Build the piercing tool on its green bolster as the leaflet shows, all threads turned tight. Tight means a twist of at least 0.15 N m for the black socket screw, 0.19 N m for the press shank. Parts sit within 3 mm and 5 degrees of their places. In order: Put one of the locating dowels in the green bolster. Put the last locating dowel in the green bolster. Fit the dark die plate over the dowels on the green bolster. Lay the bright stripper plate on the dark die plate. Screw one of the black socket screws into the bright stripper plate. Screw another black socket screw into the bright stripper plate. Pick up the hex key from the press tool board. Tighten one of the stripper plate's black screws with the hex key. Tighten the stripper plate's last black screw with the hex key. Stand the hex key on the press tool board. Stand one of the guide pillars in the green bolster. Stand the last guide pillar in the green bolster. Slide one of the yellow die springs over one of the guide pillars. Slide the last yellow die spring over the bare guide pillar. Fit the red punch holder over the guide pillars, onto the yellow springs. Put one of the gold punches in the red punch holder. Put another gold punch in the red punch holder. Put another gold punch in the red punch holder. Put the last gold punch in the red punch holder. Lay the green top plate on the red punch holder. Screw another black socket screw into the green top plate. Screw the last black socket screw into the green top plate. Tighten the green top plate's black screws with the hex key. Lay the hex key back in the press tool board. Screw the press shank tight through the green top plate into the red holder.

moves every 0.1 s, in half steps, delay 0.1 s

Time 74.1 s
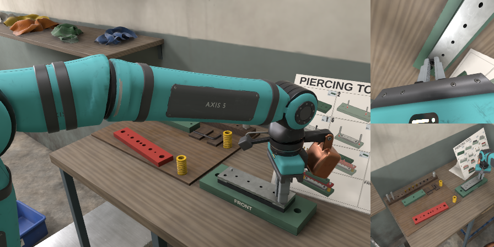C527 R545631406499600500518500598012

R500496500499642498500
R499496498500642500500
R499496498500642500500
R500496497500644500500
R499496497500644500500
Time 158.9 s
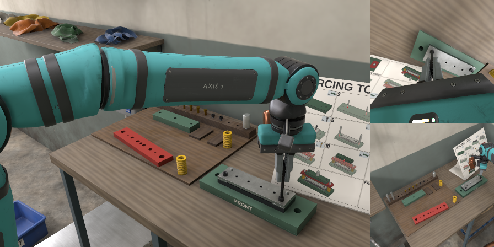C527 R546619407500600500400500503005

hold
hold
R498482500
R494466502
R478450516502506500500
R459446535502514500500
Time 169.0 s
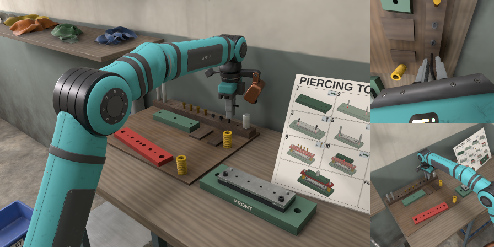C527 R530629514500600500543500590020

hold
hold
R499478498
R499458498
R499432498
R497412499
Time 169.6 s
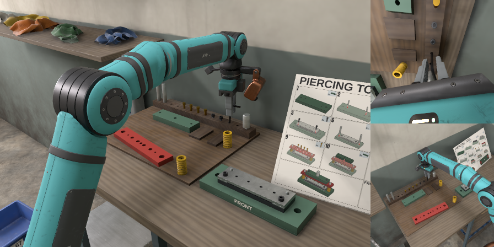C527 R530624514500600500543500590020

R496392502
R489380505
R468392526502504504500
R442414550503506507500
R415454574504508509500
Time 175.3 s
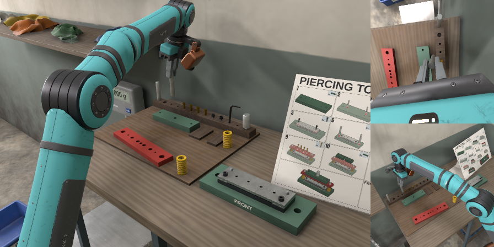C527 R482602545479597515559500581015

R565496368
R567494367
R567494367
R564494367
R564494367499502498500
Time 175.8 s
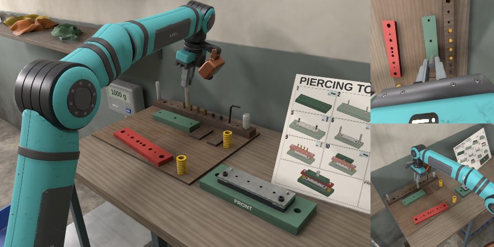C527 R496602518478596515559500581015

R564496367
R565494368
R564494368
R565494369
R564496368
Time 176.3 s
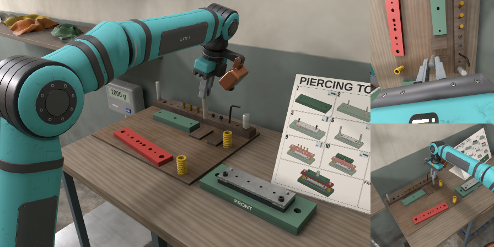C527 R510601490479597515560500580015

R564494368
R562494369
R563494371
R563496371
R565494369
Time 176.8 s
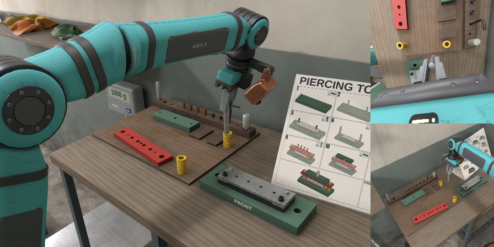C527 R524601463479597516560500580015

R564494368
R564494368500502500500
R564494368
R565496369
R564496369
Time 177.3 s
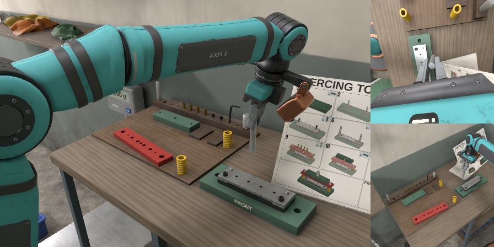C527 R537601435479596516560500580015

R565494370
R564496369
R562508373
R557526384
R542552413
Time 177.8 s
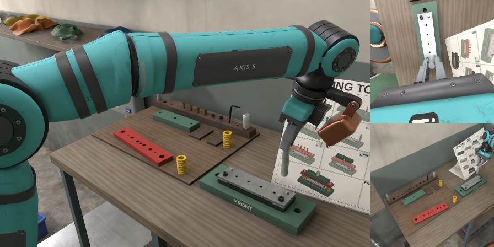C527 R551602409479596516561500580015

R526570448
R512568476
R504552492
R499528496
hold
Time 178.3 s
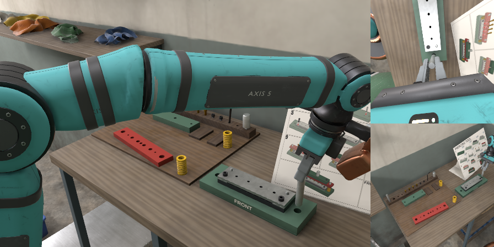C527 R554615402479596516560500580015

R497500500
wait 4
R496496501
hold
hold
hold
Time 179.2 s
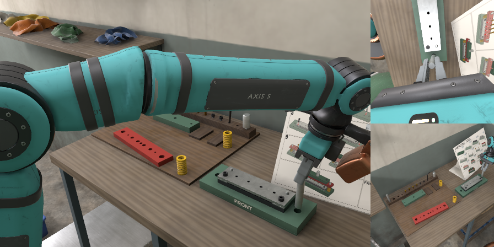C527 R554615403479597516560500580015

hold
R496506498
R494516499
R496526498
R497528500
R499528498
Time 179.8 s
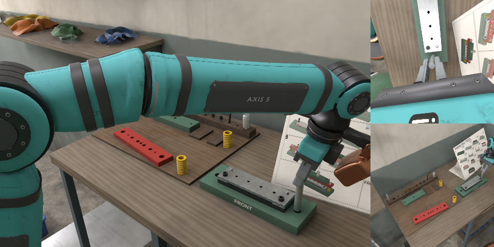C527 R554619403479596516560500580015

R497526500
R497516500
R497506500
hold
hold
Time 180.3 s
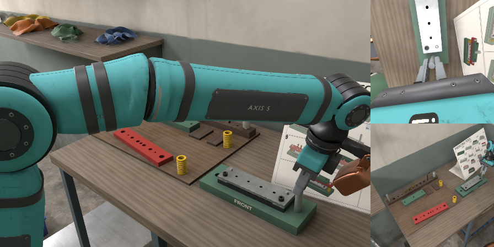C527 R554623403479597516560500580015

R497498500500500500513
hold
hold
hold
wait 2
R499484496
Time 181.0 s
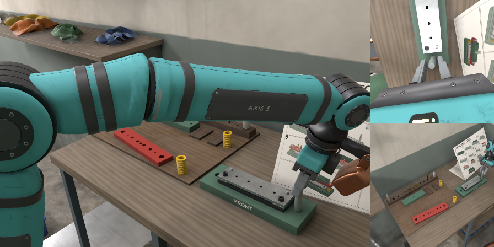C527 R554623403479597516560500580028

R502470493
R508450491
R506438495
R491436524500502500500
R469440559501504502500
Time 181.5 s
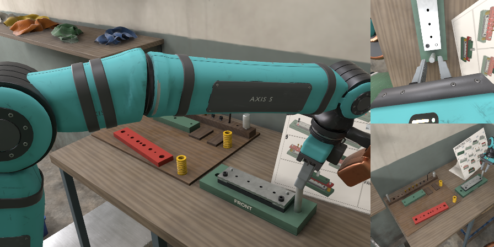C527 R555614402479597516561500579028

R449454594502506503500
R437470615504506505500
R431484623504506505500
R429492626504506505500
R429496628505506503500
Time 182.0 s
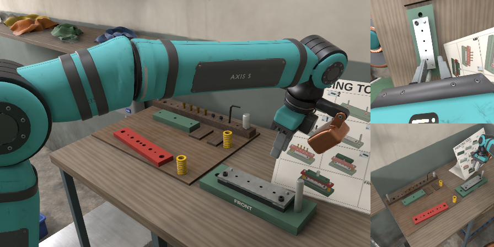C527 R543608425478596518564501577028

R428498630507506505500
R430498630507506505500
R429498629505506506500
R429498629504508505500
R429496630505508506500
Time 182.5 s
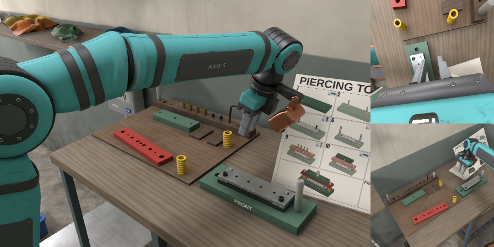C527 R529608452475594522567501574028

R429496630
R429496629507506504500
R430498630507506504500
R429498629507508504500
R429498631504508504500
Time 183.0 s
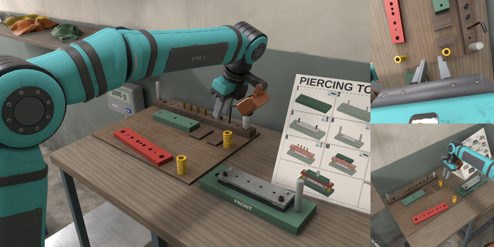C527 R515608479474593526571500571028

R429496630504506504500
R429498630506506506500
R430498630507506504500
R429496631507508504500
R428496630
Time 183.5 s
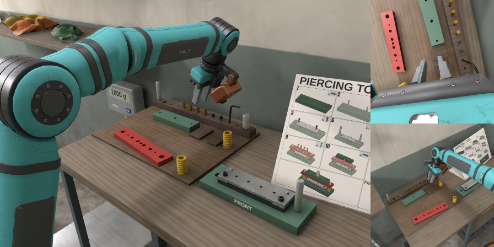C527 R500608507472591530574500567028

R430496631504506504500
R431498629506506505500
R432498629506508505500
R431498628507508504500
R430498629507506504500
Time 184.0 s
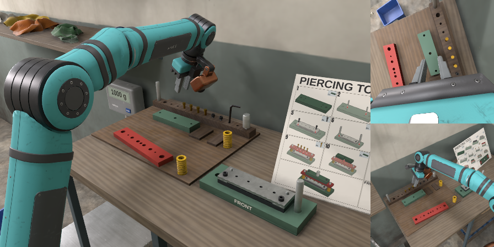C527 R486607534472590534577501564028

R429498630507506504500
R431500629506506505500
R433502626505506504500
R438504614505506504500
R447508598505506504500
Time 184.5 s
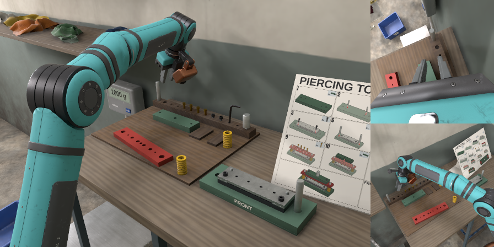C527 R472608561471588538580501560028

R461510571
R475514547
R488508523
hold
R497498500503500500500
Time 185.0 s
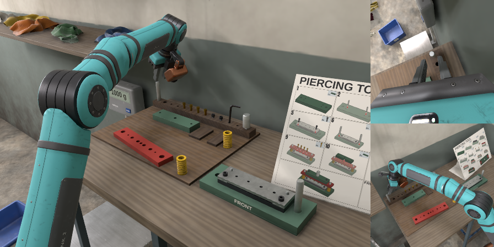C527 R467611571471587539581501559028

hold
hold
hold
R495514506
R489532515
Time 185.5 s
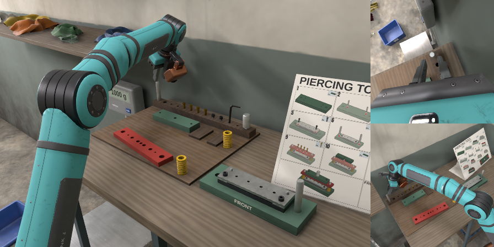C527 R466611571471587540581500559028

R482548521
R481552523
R483544520
R488534513
R492522507
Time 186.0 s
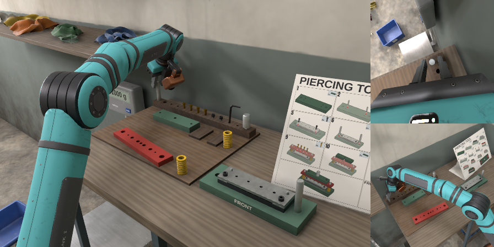C527 R463621576471587540581500559028

hold
hold
R500496500500500500472
hold
hold
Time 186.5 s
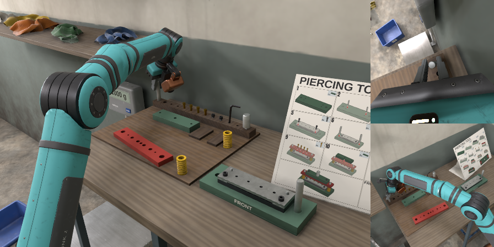C527 R463622576471587540581500559016

R500498497
hold
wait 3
R501498496
R502498497
hold
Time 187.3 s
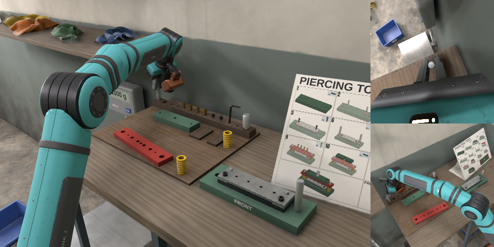C527 R463622576471587540581500559015

hold
R502486497
R501474496
R500454497
R500436497
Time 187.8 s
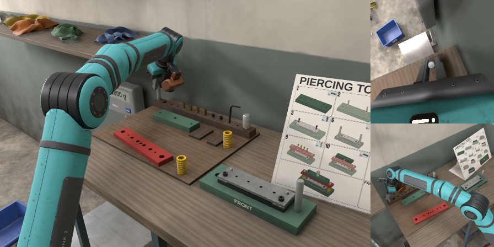C527 R463621576471587540581500559015

R501414496
R503400492
R511398468
R521410441
R533440408502502501500
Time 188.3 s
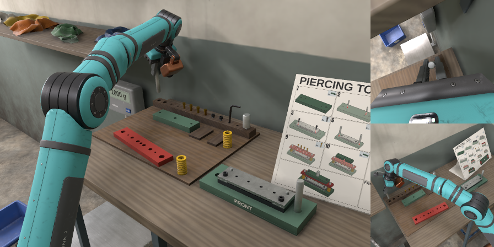C527 R464603574471587540581500559015

R541474386
R544498374
R546510371
R546512370
R546512370498502499500
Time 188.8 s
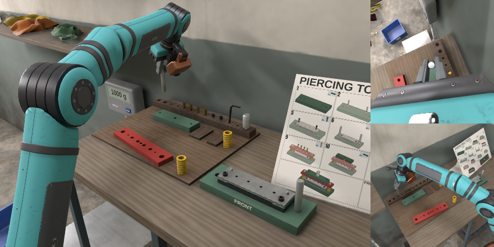C527 R472600550471586541581500558015

R546512370
R545512370
R545512370
R545512370
R545510370
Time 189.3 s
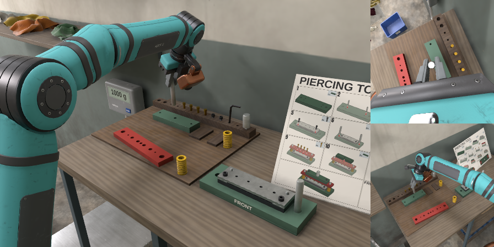C527 R482603524471586541582500557015

R545510370498502499500
R545512370
R544512370
R545512371
R545512371
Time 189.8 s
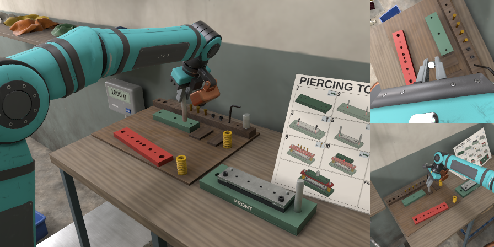C527 R492606497472587541582500557015

R544512372500502500500
R544512372
R545512371
R544514370
R545514373498502499500
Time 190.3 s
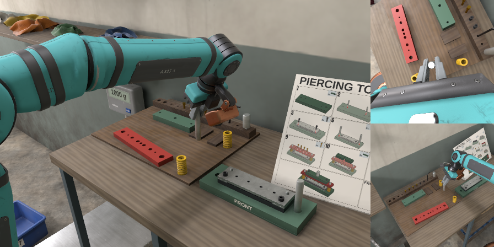C527 R501609470472586542583500556015

R542516376
R538518389
R531520406
R522520433
R514516457
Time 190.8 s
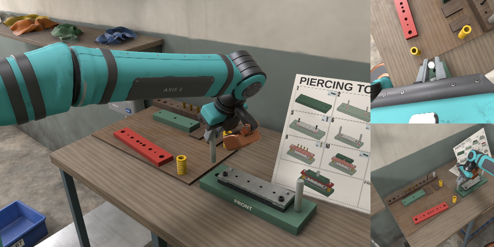C527 R510613447472586542583500555015

R505510477
hold
hold
R498498499
hold
hold
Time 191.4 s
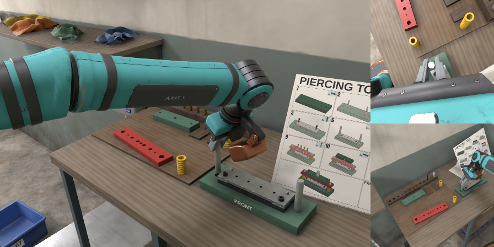C527 R511616443472587542583500555015

R498496499
hold
R497494501
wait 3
R497506498
R497516498
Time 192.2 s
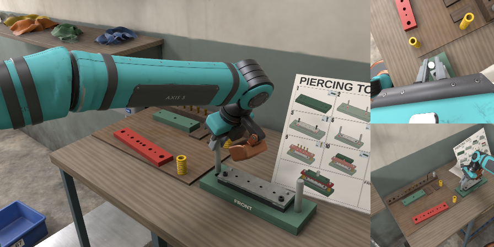C527 R511616443472587542583500555015

R497526498
R498530499
R498530499
R498526499
R498516499
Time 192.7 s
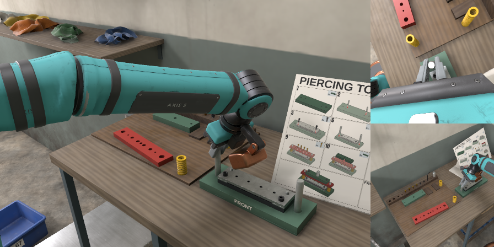C527 R511622443472586542583500555015

hold
hold
hold
R497498498500500500513
hold
hold
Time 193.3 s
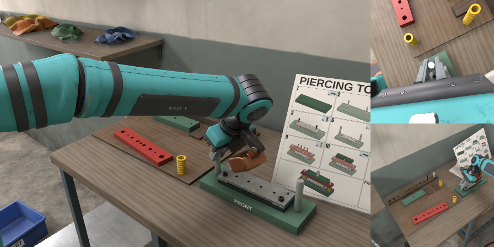C527 R511623443472586542583500555028

hold
hold
hold
R502486494
R506472487
R513452477
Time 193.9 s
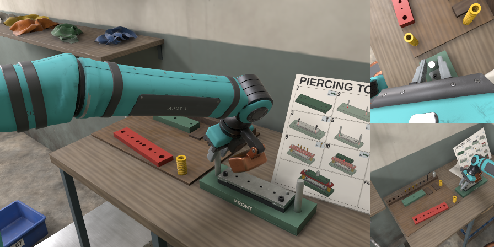C527 R511623442472586542583500555028

R512440474498500499500
R493440488490500493500
R466448508482500488500
R442468526473500482500
R429488535468500479504
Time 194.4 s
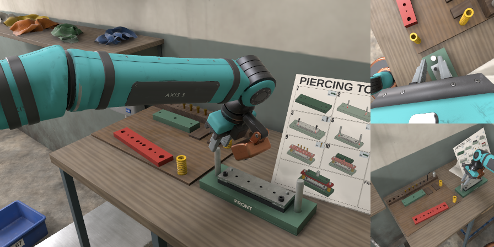C527 R510612440476590536583500555028

R425502537465500477500
R424510539465500477503
R425520537465498477500
R429528535468498479503
R440540530474498481500
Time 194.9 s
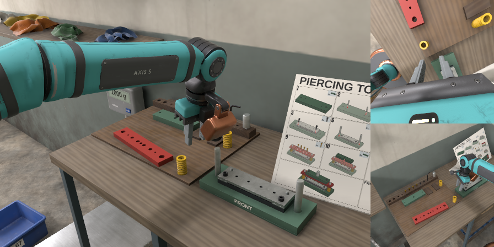C527 R495614448491599512583501555038

R454546522480500487500
R469542513487500491500
R484532506
R493520500
hold
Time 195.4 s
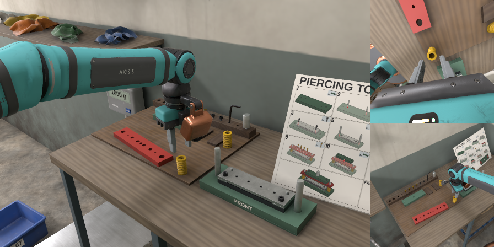C527 R488622452500600500583500555038

hold
hold
hold
R498510499
R498522499
R498536499
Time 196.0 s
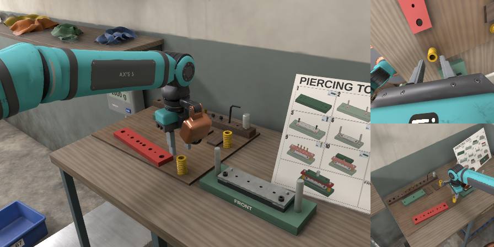C527 R488624452499600500583500556038

R499540497
R499536497
R499526497
R498514499
hold
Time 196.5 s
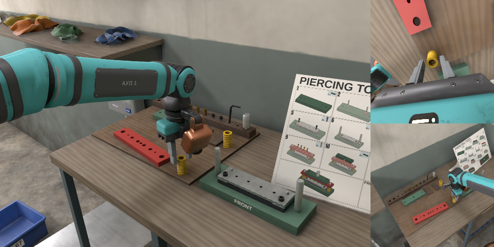C527 R488632452499600500583500556038

hold
R498498499500500500462
hold
hold
hold
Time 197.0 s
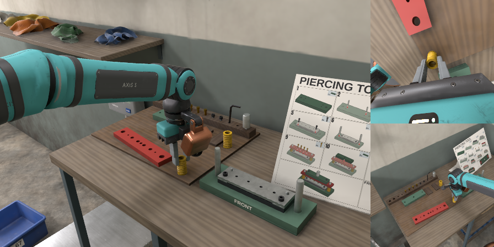C527 R488632452499600500583501556025

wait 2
R498484499
R501468496
R508448481
R519438460
R539438430
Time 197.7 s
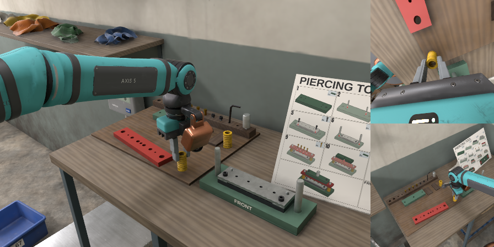C527 R489626450499600500583501556025

R556446405
R573454395
R584458392498502499500
R595460400
R604460408
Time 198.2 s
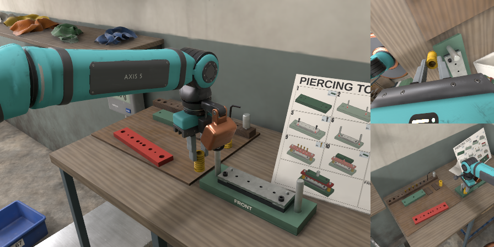C527 R504616430499600500583501555025

R612460418
R615462423
R621462429
R623462433
R624462438499502497500
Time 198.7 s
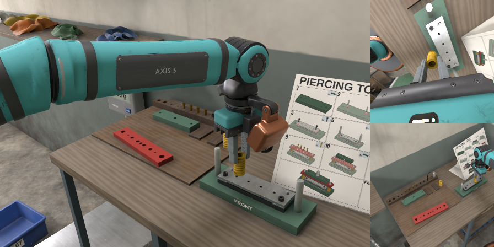C527 R528608414499600500584501555025

R624464443
R613472447
R599480454
R574492467
R548502477
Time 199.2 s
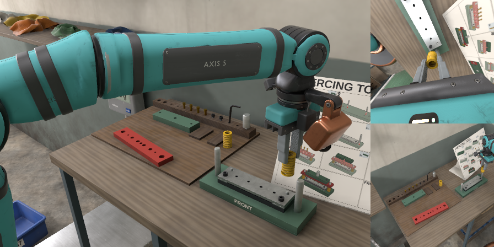C527 R551603404500600500584500554025

R525504487
hold
hold
hold
hold
R497508501
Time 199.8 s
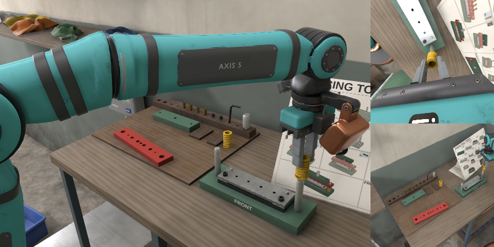C527 R554604402500600500584500554025

R497520501
R497536501
R498546499
R497558498
R498566499
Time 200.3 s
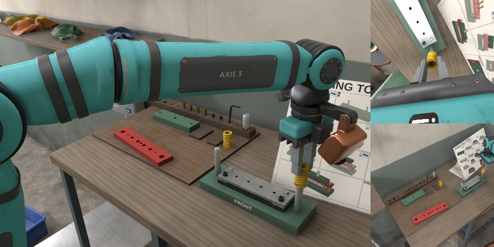C527 R554612402500600500584500554025

R497572498
R498570499
R497562498
R497548498
R498528499
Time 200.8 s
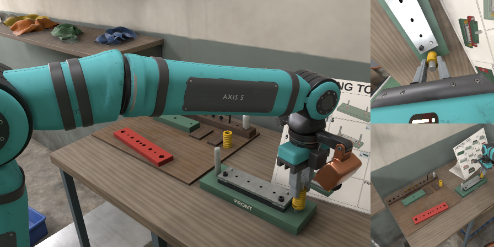C527 R554626402500600500584500554025

hold
hold
hold
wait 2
R497498501500500500515
hold
